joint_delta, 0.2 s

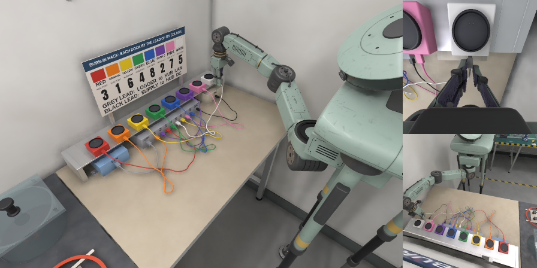R joints 51 106 -82 51 98 -106 1, 815 -266 961, 0 0 -100, 3 -100 0, 11. Torso joints 579. Base. Camera 150 638 1582, 49 -56 -67, -76 -66 -1

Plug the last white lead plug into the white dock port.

R495500499492498500497495 B500500500
